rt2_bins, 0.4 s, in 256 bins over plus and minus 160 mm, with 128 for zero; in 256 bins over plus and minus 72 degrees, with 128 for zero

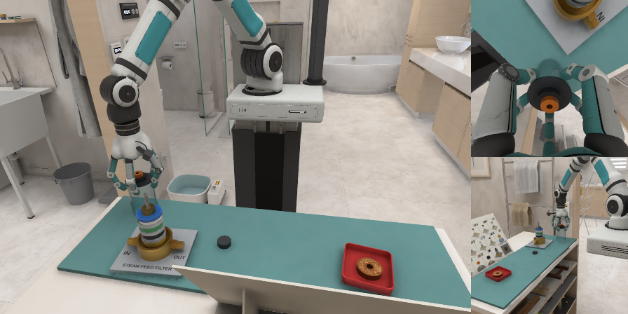R 504 -275 125, 0 0 -100, -2 -100 0, 67, tips 0 -41 147, 39 -12 146, 24 34 147, -25 34 146, -40 -13 146. Base. Camera 1131 152 553, -86 -21 -46, -22 98 -4

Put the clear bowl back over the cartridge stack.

0 135 133 194 128 128 174 170 128 128 128 128 128 128 128 128 128 128 128 128 128 128 128 128 128 128
